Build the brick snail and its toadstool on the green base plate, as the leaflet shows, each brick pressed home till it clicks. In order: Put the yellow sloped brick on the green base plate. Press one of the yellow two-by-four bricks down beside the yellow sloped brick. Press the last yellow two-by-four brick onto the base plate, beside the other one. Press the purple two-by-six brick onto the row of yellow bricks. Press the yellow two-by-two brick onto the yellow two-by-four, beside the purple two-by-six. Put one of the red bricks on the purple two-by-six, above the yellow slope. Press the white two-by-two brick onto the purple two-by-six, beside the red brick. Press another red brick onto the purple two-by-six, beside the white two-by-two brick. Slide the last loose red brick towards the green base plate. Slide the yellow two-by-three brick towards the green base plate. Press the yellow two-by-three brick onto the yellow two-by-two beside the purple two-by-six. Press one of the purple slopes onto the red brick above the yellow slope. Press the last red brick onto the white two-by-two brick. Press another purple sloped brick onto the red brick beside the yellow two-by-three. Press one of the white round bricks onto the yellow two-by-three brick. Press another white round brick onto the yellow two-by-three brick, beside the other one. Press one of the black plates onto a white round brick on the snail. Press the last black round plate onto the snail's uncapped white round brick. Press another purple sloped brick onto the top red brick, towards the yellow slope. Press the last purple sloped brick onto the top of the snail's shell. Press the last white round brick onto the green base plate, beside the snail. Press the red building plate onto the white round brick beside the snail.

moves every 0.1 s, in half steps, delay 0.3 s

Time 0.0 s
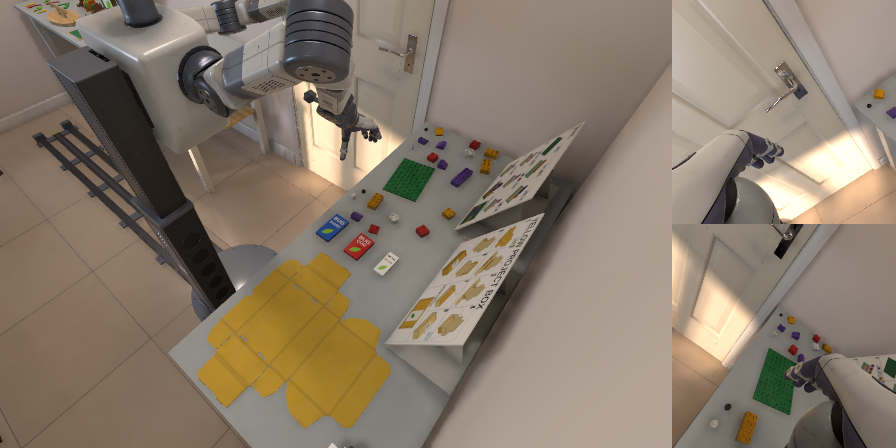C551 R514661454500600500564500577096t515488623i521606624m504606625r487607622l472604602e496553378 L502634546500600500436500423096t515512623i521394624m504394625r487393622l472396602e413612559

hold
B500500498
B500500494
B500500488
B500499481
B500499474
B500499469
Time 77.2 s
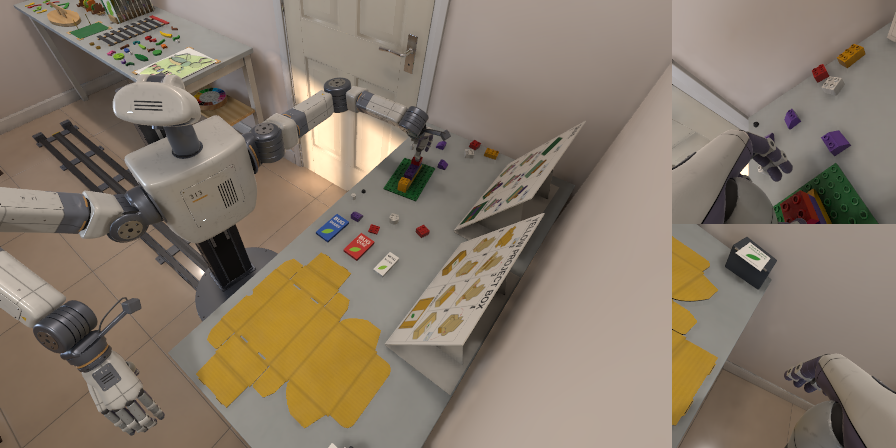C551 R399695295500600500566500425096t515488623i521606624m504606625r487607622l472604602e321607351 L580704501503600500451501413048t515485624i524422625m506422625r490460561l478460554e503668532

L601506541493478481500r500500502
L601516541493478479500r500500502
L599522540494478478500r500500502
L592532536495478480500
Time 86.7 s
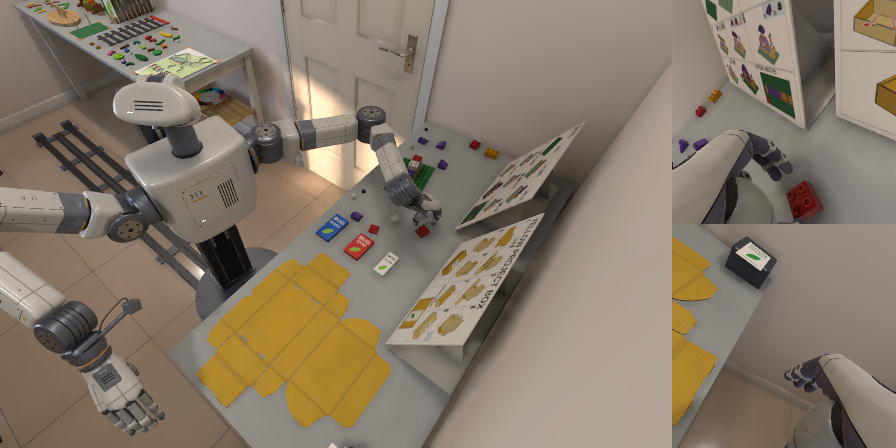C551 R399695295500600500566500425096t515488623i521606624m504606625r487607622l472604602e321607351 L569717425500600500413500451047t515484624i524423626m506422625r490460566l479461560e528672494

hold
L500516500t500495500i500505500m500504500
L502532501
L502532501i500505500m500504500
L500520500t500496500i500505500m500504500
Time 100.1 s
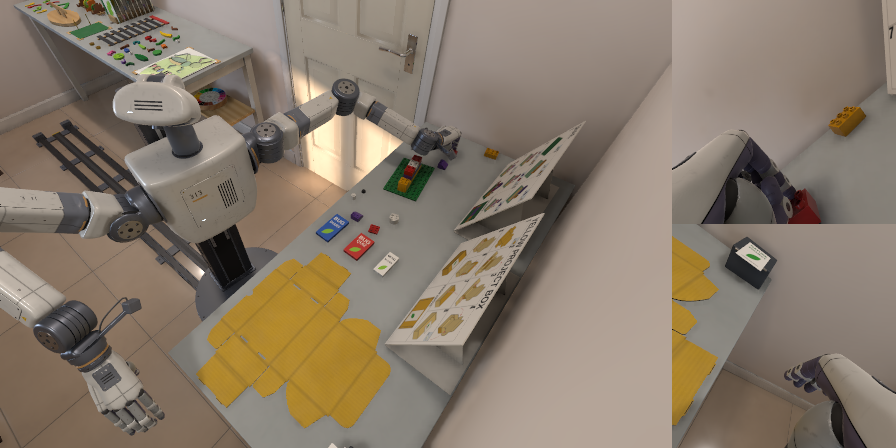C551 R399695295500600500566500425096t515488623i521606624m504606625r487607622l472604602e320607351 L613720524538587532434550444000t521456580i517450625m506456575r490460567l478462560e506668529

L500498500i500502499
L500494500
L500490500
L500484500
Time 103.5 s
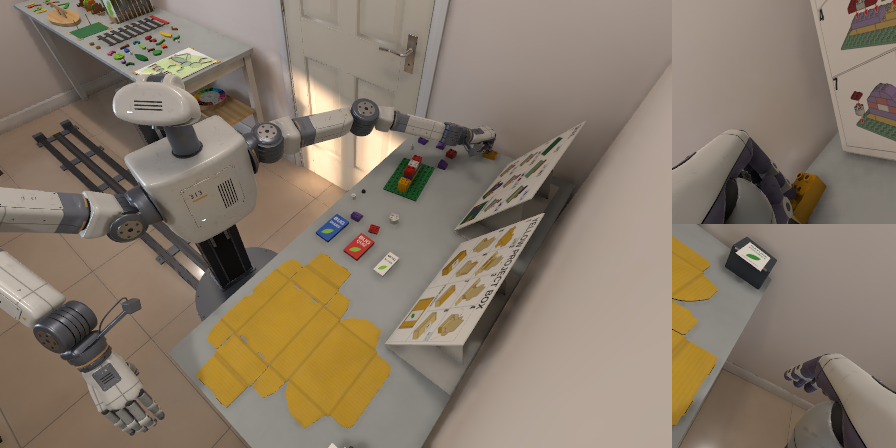C551 R399695295500600500566500425096t515488623i521606624m504606625r487607622l472604602e320607351 L643720518547586517419550471000t521456580i517452625m506456575r490460567l478462560e521673510

L456502473
L454502473
L452502472
L452502472
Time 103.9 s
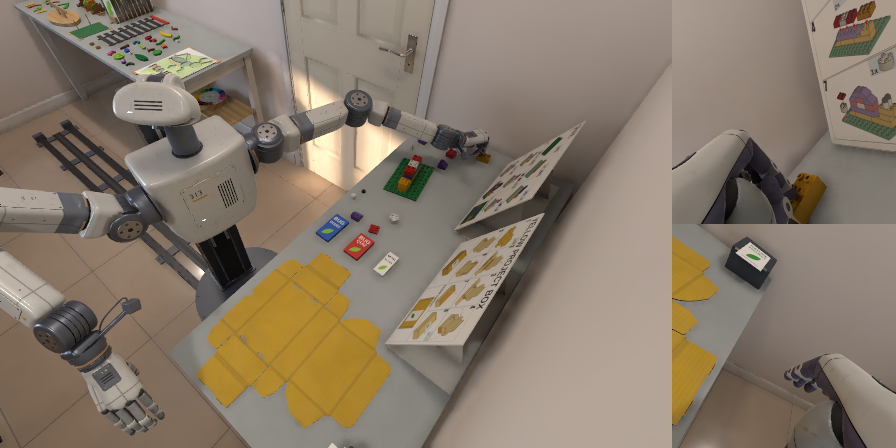C551 R399695295500600500566500425096t515488623i521606624m504606625r487607622l472604602e320607351 L636720514547586517419550471000t521456580i517452625m506456575r490460567l478462560e515670519

L454502473
L458502474
L461502477
L466502480
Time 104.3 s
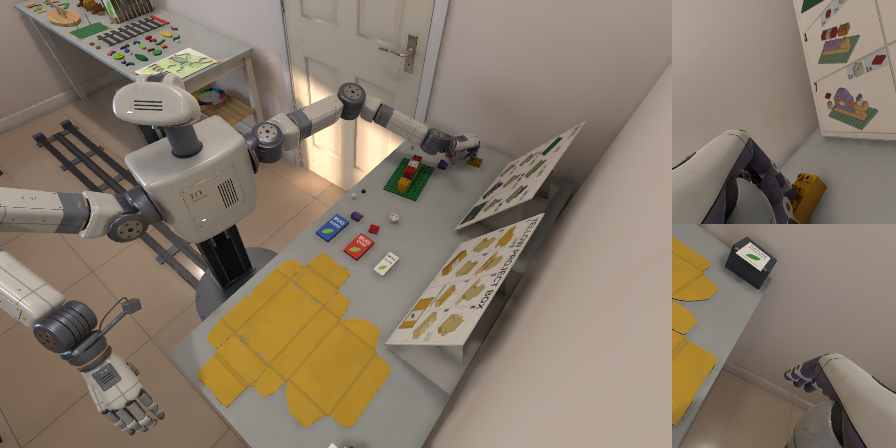C551 R399695295500600500566500425096t515488623i521606624m504606625r487607622l472604602e320607351 L626720508547586517419551471000t521456580i517452625m506456575r490460567l478462560e510668525

L472502482e490500514
L477502485e493502510
L484502489e496502507
Le497502503
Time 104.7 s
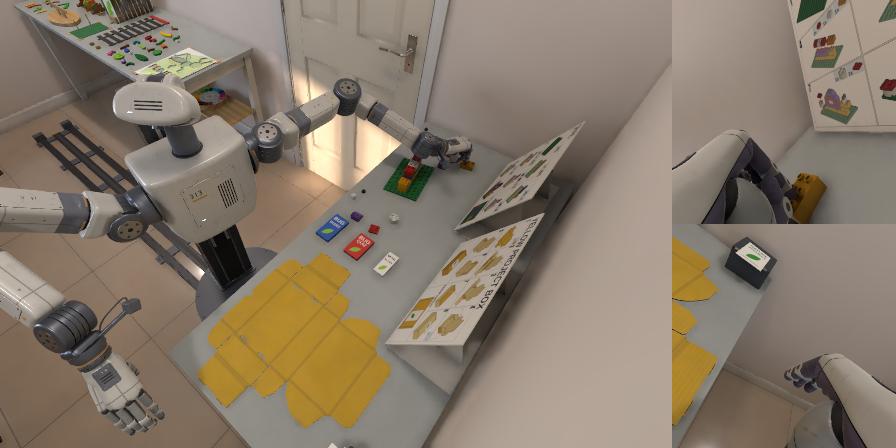C551 R399695295500600500566500425096t515488623i521606624m504606625r487607622l472604602e320608351 L619720504547586517419550471000t521456580i517452625m506456575r490460567l478462560e507667528

L498502499
hold
hold
L500498500
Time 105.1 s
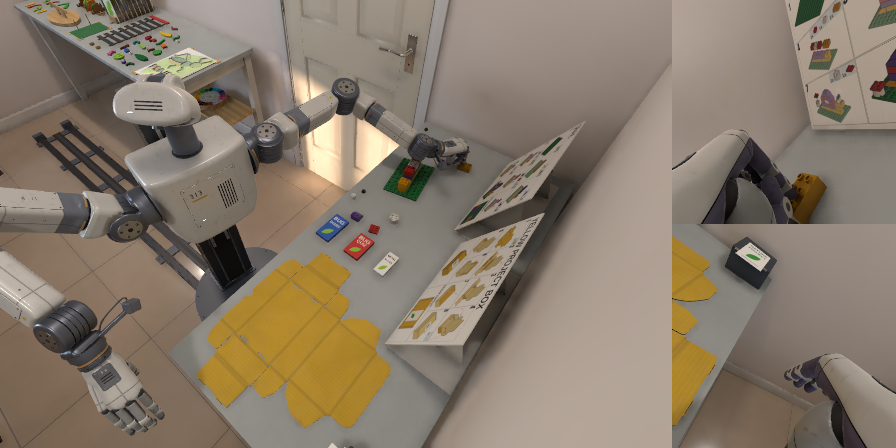C551 R399695295500600500566500425096t515488623i521606624m504606625r487607622l472604602e320608351 L617721502547586517419550471000t521456580i517452625m506456575r490460567l478462560e506667529

L500494500
L500486500
L500480500499498502500
L502470501496492505500i500499500
L506464500495482511500
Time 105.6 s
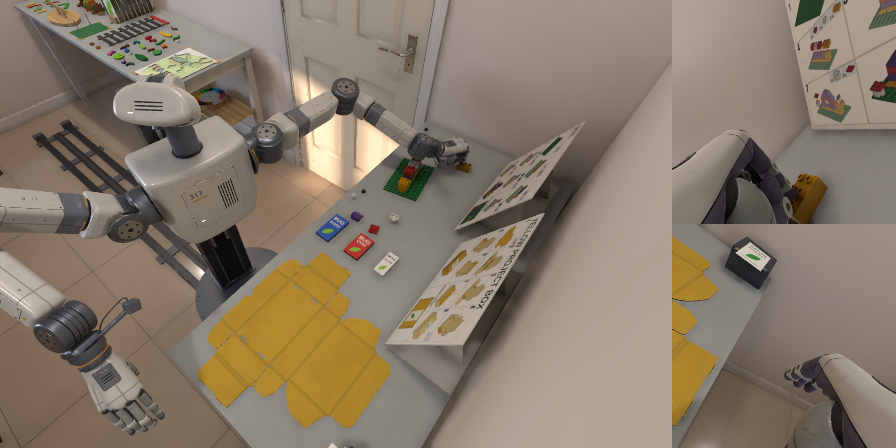C551 R399695295500600500566500425096t515488623i521606624m504606625r487607622l472604602e320608351 L617720502547587517419550471000t521456580i517453624m506456575r490460567l478462560e506667530

L511462499491470518500
L512468495487462525500i500498501
L511472497481456530500i500498501
L511476497479452530500
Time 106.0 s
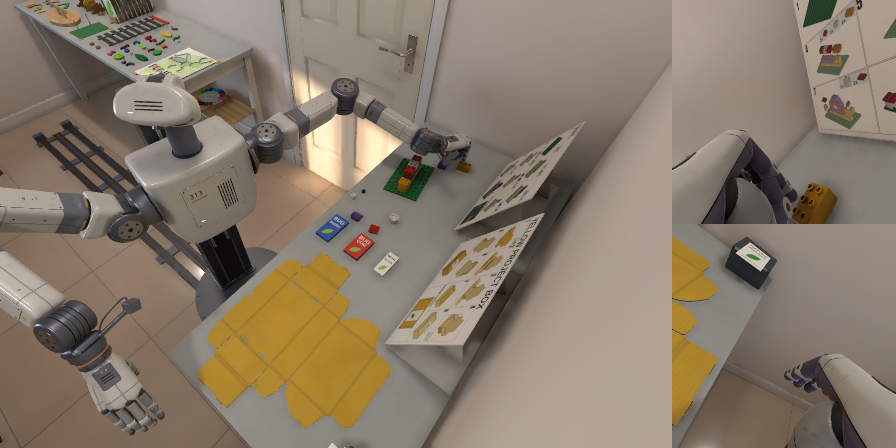C551 R399695295500600500566500425096t515488623i521606624m504606625r487607622l472604602e320608351 L617713502539590519419543459000t521456580i518455624m506456575r490460567l478462560e508668527

L511482499478454527500
L511488499479458523500
L508492500480464519500
L506496500484470514500
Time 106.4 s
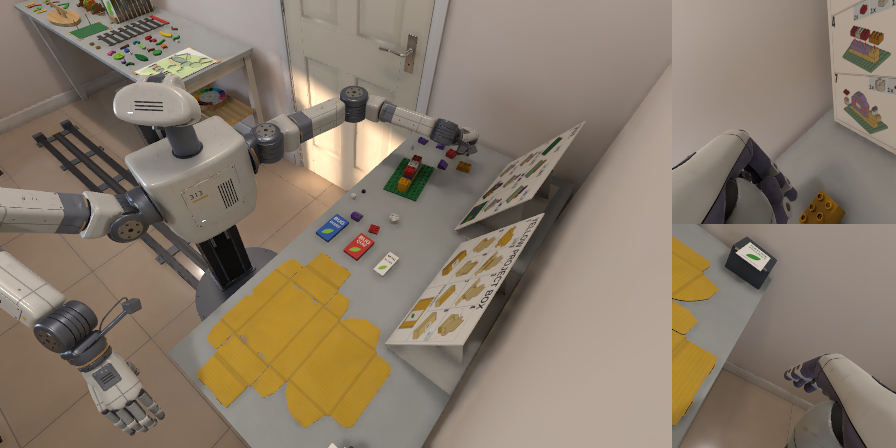C551 R399695295500600500566500425096t515488623i521606624m504606625r487607622l472604602e320608351 L619709502517597515428523434000t521456580i518453624m506456575r490460567l478462560e518669514

L506504502487476509500
L504510501490482506500
L502508501
hold
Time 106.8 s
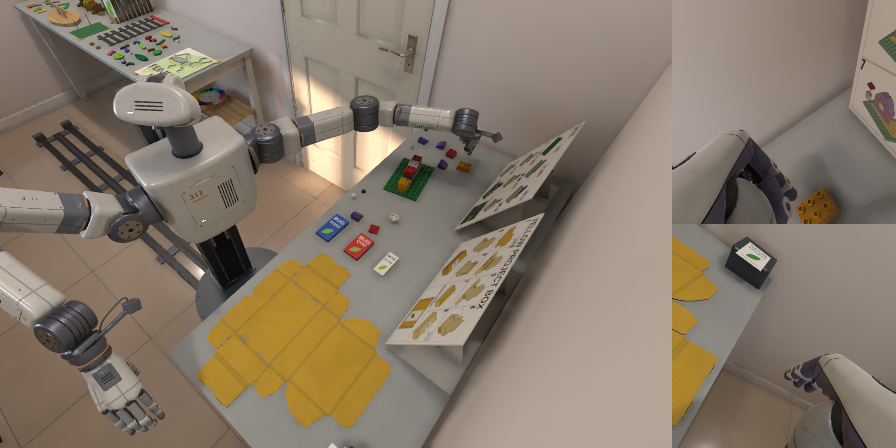C551 R399695295500600500566500425096t515488623i521606624m504606625r487607622l472604602e320608351 L619707501502600503445504417000t521456580i518453624m506456575r490460567l478462560e525668502

hold
hold
hold
Lt500499502i499496501
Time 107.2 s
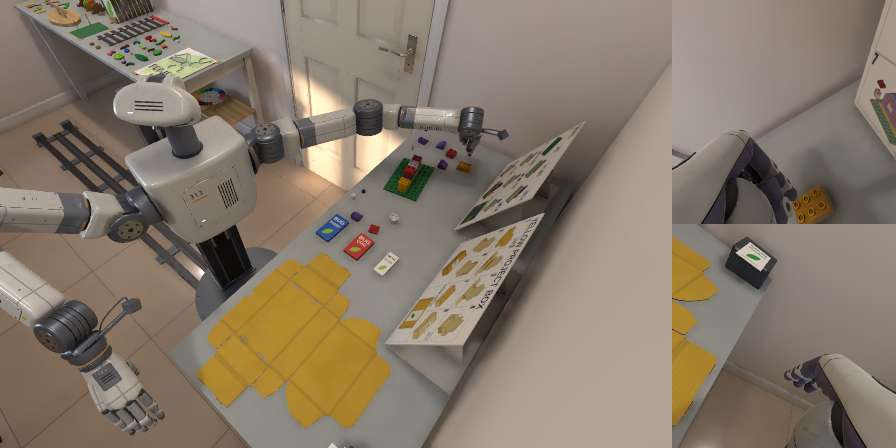C551 R399695295500600500566500425096t515488623i521606624m504606625r487607622l472604602e320608351 L620709501500600500450500414000t521456580i518453624m506456575r490460567l478462560e526668500

Lt499502518i499482504m500499511
Lt497519538i501464504m499488532
Lt495542540i505450500m499459546l501500500
Lt496552524i505458497m501446538
Lt498537506i505473495m502452517
Lt499518498m501473502
